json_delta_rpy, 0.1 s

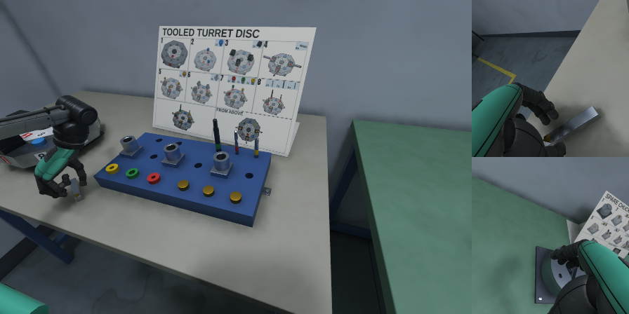R 372 -401 307, 0 1 -100, 90 -43 0, 96, tips 15 -12 123, 21 106 124, 4 106 125, -13 107 122, -28 104 102. L 364 578 -9, 0 0 -100, 84 -54 0, 32, tips 15 -23 124, 24 -70 126, 7 -70 125, -10 -40 66, -21 -39 60. Base. Head 17 32. Camera 153 26 384, 72 25 -65, 29 -96 -5

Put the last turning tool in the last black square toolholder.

{"left": {"position": {"x": -0.6, "y": 0.4, "z": -2.6}}}
